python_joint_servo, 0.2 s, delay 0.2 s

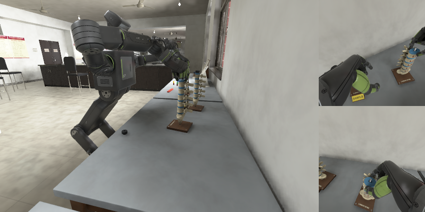R joints 123 57 -111 123 73 -55 96, 480 -141 277, 10 47 -88, 98 -20 0, 18, tips 16 23 124, 15 69 126, 7 44 66, -10 42 58, -22 41 53. L joints 98 48 -77 121 75 -71 80, 456 73 291, -3 -41 -91, -100 7 0, 32, tips 15 -14 124, 15 -79 125, 7 -44 74, -10 -40 66, -22 -40 59. Torso joints 377. Base. Camera 565 -941 391, -24 92 -31, 97 25 -1
right.servo_j([2.150, 0.991, -1.938, 2.148, 1.281, -0.962, 1.677])
right.gripper.move(0.018)
right.move_thumb(0.016, 0.023, 0.124)
right.move_index(0.015, 0.069, 0.126)
right.move_middle(0.007, 0.044, 0.066)
right.move_ring(-0.010, 0.042, 0.058)
right.move_little(-0.022, 0.041, 0.053)
left.servo_j([1.709, 0.844, -1.346, 2.105, 1.317, -1.231, 1.400])
left.gripper.move(0.032)
left.move_thumb(0.015, -0.014, 0.124)
left.move_index(0.015, -0.079, 0.125)
left.move_middle(0.007, -0.044, 0.074)
left.move_ring(-0.010, -0.040, 0.066)
left.move_little(-0.022, -0.040, 0.059)
torso.move(0.377)
base.move(0.000, 0.000, 0.000)

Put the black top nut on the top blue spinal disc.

right.servo_j([2.150, 0.990, -1.938, 2.149, 1.280, -0.963, 1.678])
right.gripper.move(0.028)
right.move_thumb(0.016, 0.018, 0.124)
right.move_index(0.015, 0.076, 0.126)
right.move_middle(0.007, 0.044, 0.072)
right.move_ring(-0.010, 0.042, 0.062)
right.move_little(-0.021, 0.039, 0.057)
left.gripper.move(0.033)
left.move_thumb(0.015, -0.014, 0.125)
